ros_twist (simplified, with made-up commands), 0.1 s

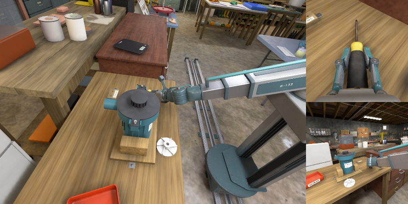R 756 -133 23, 60 -60 -52, -71 -71 0, 32. Base. Camera 777 561 607, -4 -73 -69, -99 -5 11

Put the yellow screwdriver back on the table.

twist: {linear: {x: 0.000, y: 0.001, z: -0.006}, angular: {x: -0.02, y: -0.03, z: 0.00}}
gripper: {position: 0.045}
cmd_vel: {linear: {x: 0.000, y: 0.000}, angular: {z: 0.00}}
